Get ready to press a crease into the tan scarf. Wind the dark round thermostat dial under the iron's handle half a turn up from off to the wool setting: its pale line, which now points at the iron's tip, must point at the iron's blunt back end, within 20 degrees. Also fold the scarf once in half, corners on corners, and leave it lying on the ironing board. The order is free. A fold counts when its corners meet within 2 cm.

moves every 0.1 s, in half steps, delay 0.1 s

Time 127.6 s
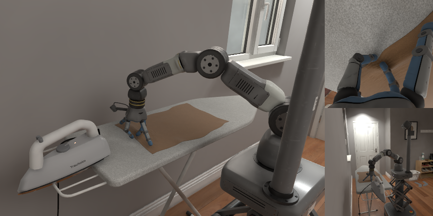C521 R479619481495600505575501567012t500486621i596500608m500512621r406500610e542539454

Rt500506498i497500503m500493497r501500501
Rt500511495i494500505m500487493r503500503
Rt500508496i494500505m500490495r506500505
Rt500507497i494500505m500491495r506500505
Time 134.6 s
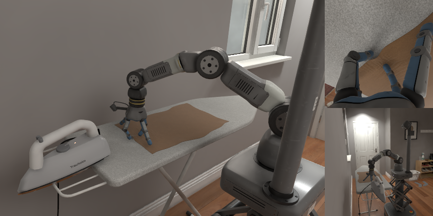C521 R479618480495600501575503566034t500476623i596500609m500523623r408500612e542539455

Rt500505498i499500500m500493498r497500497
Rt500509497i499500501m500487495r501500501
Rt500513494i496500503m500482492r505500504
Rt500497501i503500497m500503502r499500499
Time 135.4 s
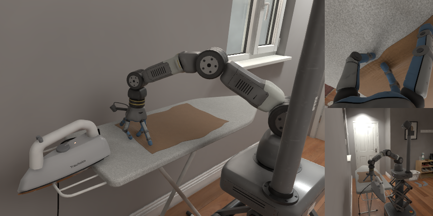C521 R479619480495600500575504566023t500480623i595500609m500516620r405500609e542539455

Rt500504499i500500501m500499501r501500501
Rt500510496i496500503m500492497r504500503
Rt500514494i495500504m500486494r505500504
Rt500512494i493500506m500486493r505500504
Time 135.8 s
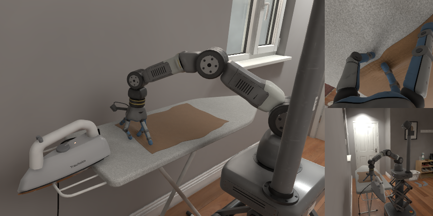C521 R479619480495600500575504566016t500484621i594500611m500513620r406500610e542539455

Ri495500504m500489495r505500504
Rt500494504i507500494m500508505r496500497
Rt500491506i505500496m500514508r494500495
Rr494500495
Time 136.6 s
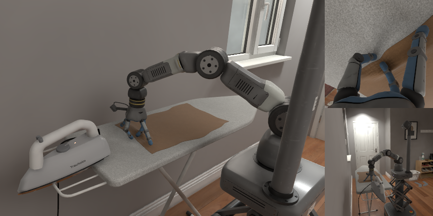C521 R479619480494600500575504566015t500484622i591500613m500512621r404500609e542539455

Rm500511505
R503498499m500511505
R503490499t500494501m500514505
R506482502504500498500t500497500m500515504
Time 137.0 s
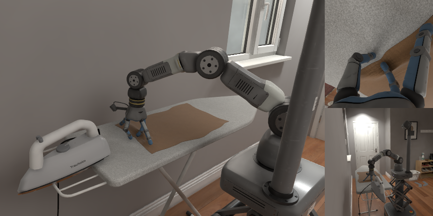C521 R479618480495600500575504566024t500480624i596500609m500518624r404500608e542539455

R507476505508498496500t500500499
R510478507507498497500t500494499m500507499
R513482509t500499500m500496498
R515486513t500488500m500506498
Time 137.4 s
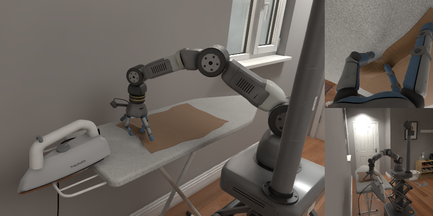C521 R481614482497600504574500567039t500476623i596500609m500528625r404500608e543537454

R515494513t500495500m500500498
R511498508t500486500m500511499
R508498503t500489500m500510500
R506498502t500491500
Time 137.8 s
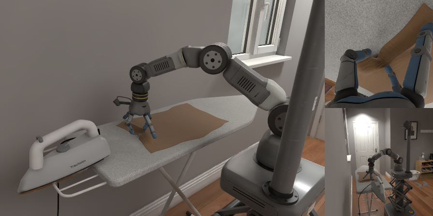C521 R483613484496600504574500567057t500464623i596500609m500534623r404500608e545535455

hold
R503498499
hold
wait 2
R496494495506502492500t500501500m500498500
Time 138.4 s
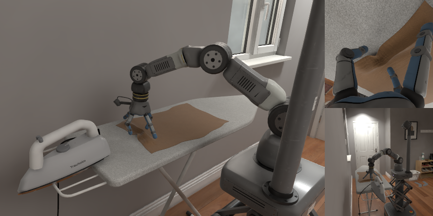C521 R483613484497600504574500567066t500460623i596500609m500539624r404500608e545535455

R491492492511502484500t500505499i499500500m500492498r501500501
R487492491514500480500t500505500i500500499m500495500r499500500
R487492491514500480500t500510500m500490500
R491494492514502480500t500507500m500496500
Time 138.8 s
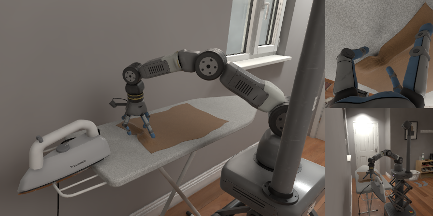C521 R480612482509599512574486566056t500464623i593500611m500534623r403500608e538545453

R495496494514502480500t500509500m500490500
R498500496513500482500t500502499i503500497m500496499
R502502497508500489500t500506498i502500498m500490497r501500501e475600495
R506498499503500495500t500505500i504500497m500495500r499500499e490564498
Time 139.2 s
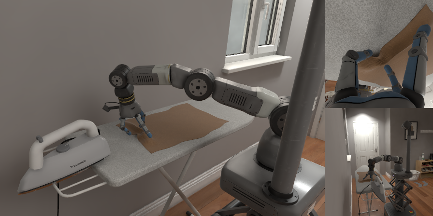C521 R479612481523595521571469564040t500472623i592500612m500526623r405500610e532564451

R507496500t500503501m500497501e494522501
Rt500502501
Rt500502499m500497499
Rt500508497i499500500m500488495r501500500
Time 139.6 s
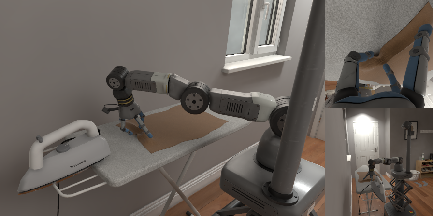C521 R480612481524595522570468563033t500476623i594500610m500523623r405500610e531567451

Rt500503499i501500499m500496498r499500499
R501496503498500503500t500500501i502500498m500499500r497500498e506468502
R503494507496500509500t500496501i502500498m500506502r497500497e515414506
R515494506493500514500t500491501i503500497m500511502r497500497
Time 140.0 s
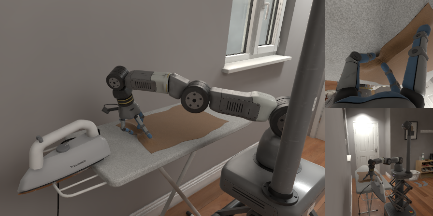C521 R479612482522595521571470564024t500480622i593500611m500517621r406500610e533558451

R522494503490498515500t500491501i503500497m500512502
R521492505489498516500t500492501i502500498m500511501
R517496507489500516500t500493501m500509501
R515498506487500518500t500493500m500508500
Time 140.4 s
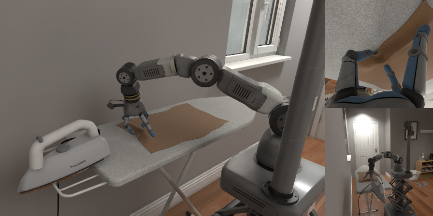C521 R482611483511599514573483566045t500471623i592500612m500529623r404500608e540540453

R513500506487500518500t500494500i505500496m500507500
R511504505490500515500t500495500
R508512503492500511500m500503500
R505514503495500507500m500502500
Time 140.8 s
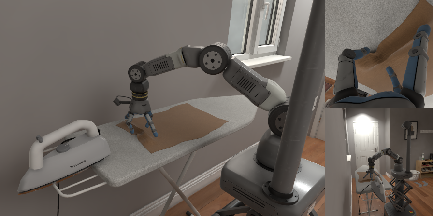C521 R484613484499600505575498567059t500464623i594500610m500536623r404500608e545535455

R503516502
R503514499
R504508498
hold
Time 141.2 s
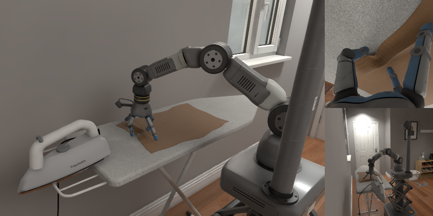C521 R484616484497600504575500567062t500463623i596500609m500537623r404500608e545535456

hold
hold
R502498501
R502502501501498503500
R502506501
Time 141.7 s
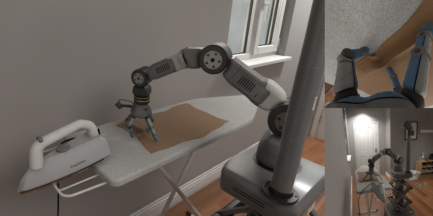C521 R484617484496600504574500567062t500463623i596500609m500538623r404500608e545535456

R503506499
R503506499
R503506499
R503498499
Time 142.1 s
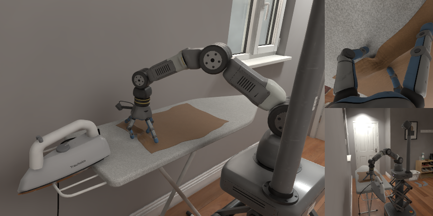C521 R484618484496600504574500567062t500463623i596500609m500537622r404500608e545536456

R503496499
hold
hold
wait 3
R503500499498500499500m500501501
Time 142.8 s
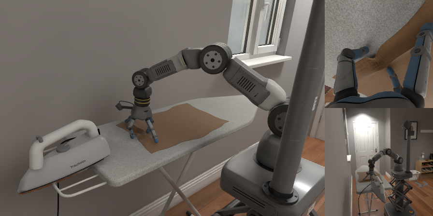C521 R484618484496600504574500567062t500463623i596500609m500538623r404500608e545536456

R503502499498502499500
R503506499
hold
hold
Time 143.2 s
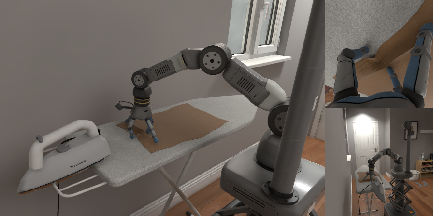C521 R484618484496600504575500567061t500463623i596500609m500537623r404500608e544536456

Rt500503499m500497500
R503506499t500508498i499500501m500490498r503500502
Rt500513497i496500503m500483496r505500504
Rt500514496i494500505m500478494r505500504
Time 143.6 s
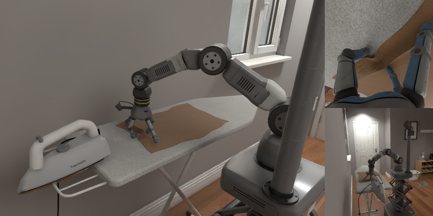C521 R484618485497600504575499567055t500467622i595500609m500536622r405500609e544536456

Rt500498501i502500498m500502501r498500498
Rt500493503m500506503r497500498
Rt500489504
Rt500491503i502500498m500509503r498500499
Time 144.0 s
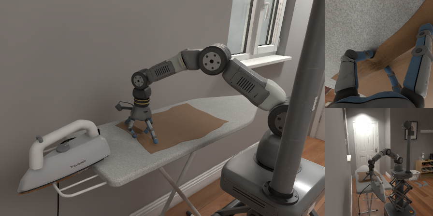C521 R484619484496600504575500567041t500472622i595500609m500526621r405500609e544537456

Rt500492502m500509503
R503504499t500497501m500505502
Rt500504499i499500501m500497500r501500501
Rt500509498i496500504m500490498r504500503
Rt500513496i495500504m500484495r506500505
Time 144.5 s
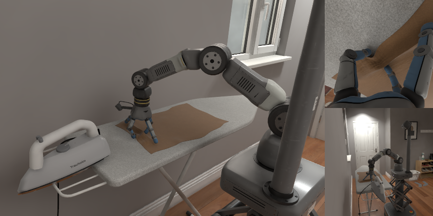C521 R484619484496600504575500567042t500472622i595500609m500527621r405500610e544536456

Rt500512496i495500504m500483494
Rt500510497i495500504m500486495r505500504
Rt500504500i495500504m500495499r505500504
Ri494500504m500500502r506500504
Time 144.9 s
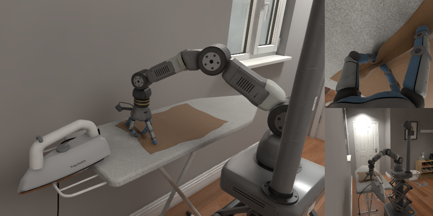C521 R484619484497600503575500567014t500484618i590500613m500511617r410500614e544537456

Rt500498502i494500504m500503503
Rt500500501i495500503m500501502r504500503
Rt500500502i494500503r505500504
Rt500502501i496500502m500498501r504500503
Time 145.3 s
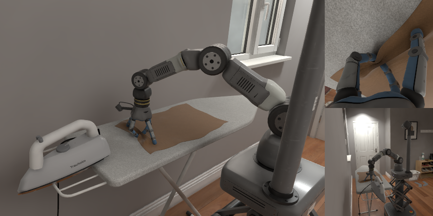C521 R484619484497600503575500567015t500484620i583500618m500513619r412500616e544537456

Rt500505499i496500502m500493498r501500501
Rt500507497i496500502m500491496r501500501
Rt500508496i496500502m500489494
Rt500506498i496500502m500491496r502500502
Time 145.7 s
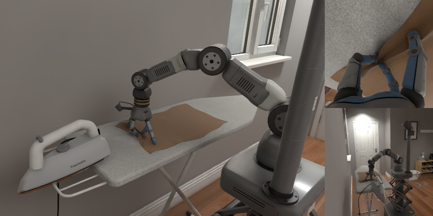C521 R484619484497600503575501567002t500490618i578500620m500506617r412500616e544537456

Rm500494497
Rt500504499m500493497
Rt500506498m500492496
Rm500491495
Rt500507497m500490495
hold
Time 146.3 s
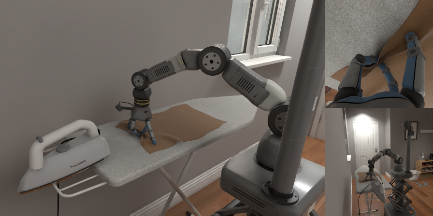C521 R484619484497600503575500566001t500492620i576500622m500506618r413500616e544537456

hold
Rt500507496m500489494r502500501
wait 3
R507490505t500508496
R511478508
R516468511503500502500i499500500
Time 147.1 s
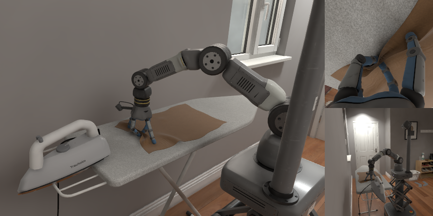C521 R485618485497600503575500567001t500492620i576500622m500506619r418500619e545535456

R518466513507500505500m500488493
R523466519512498511500
R532466524517498514500
R546468535517498514500t500509495
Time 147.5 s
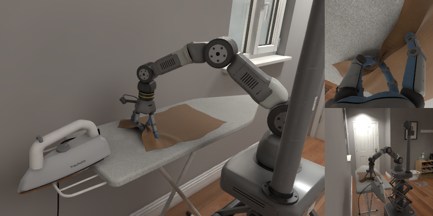C521 R489611489491599510574500567001t500492620i575500622m500506620r419500620e552526455

R556472546514498512500
R562480555508498506500
R564486559m500487492
R567490558
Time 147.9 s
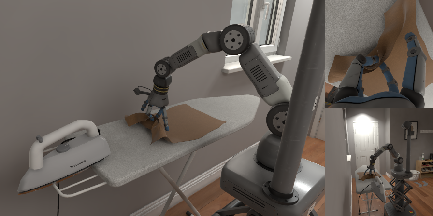C521 R501606500484597518573499568001t500492621i575500622m500506620r419500620e562519457

R567492558
R567496558498500499500
R567502558497502498500
R567504558496502495500
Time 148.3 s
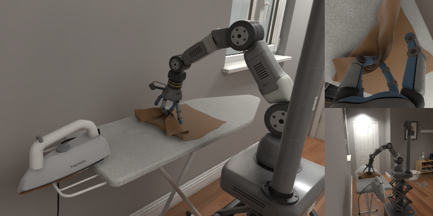C521 R515605513484597517573500568001t500492621i575500622m500506620r419500620e568518462

R565504557496500495500
R562506555496500495500
R559506551496500495500
R550508544496500495500
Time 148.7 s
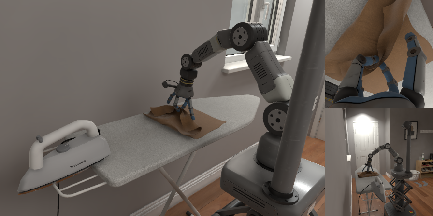C521 R527607524487598514574500568001t500492621i575500622m500506620r419500620e571520467

R543512537496500495500
R538514533496500495500
R537516531495500494500
R536516532495500494500
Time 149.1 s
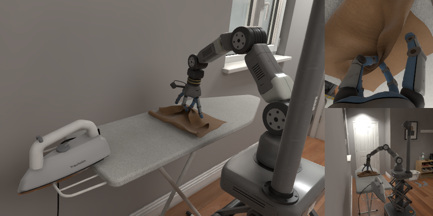C521 R537610533491599510573500568001t500492621i575500622m500506620r419500620e573524474

R536516532496500495500
R532514527495500497500
R528510522
R523508519
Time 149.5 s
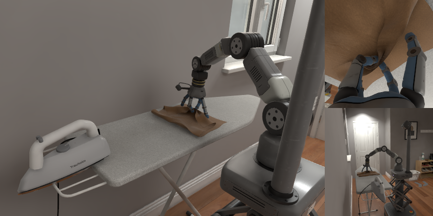C521 R545614540495600506573500568001t500492621i575500622m500506620r419500620e575530481

R519508515
R519508515501500498500
R517506514
R511502508
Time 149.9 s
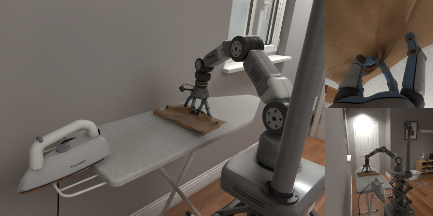C521 R549616544495600506573499568001t500492621i575500622m500506620r419500620e576532483

hold
hold
R501498498
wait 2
R501498498
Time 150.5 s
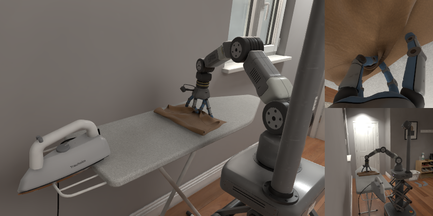C521 R550617545496600506573499568001t500492621i575500622m500506620r419500620e576532483

hold
R501498498
hold
R501498498
hold
R503498499t500507496i502500499m500489493r498500499
R506498502t500501499i510500495m500497498r491500494
R508498506t500490502i513500493m500511502r486500490
R510498507t500487502i516500490m500515503r489500492
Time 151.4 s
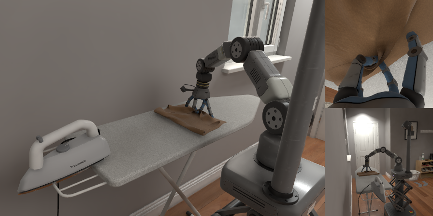C521 R550617545496600506573499568003t500490621i582500618m500507620r414500617e577532484

R510498507t500484502i513500491m500519503
R510500507t500489501i510500493m500514502r496500497
R509500504r496500496
hold
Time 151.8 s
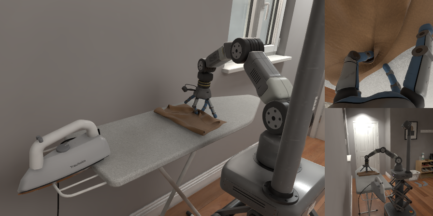C521 R552617547496600506573499568037t500475623i596500609m500525623r406500611e577533485

Rr497500497
hold
Ri501500499
R507498505
R514498512
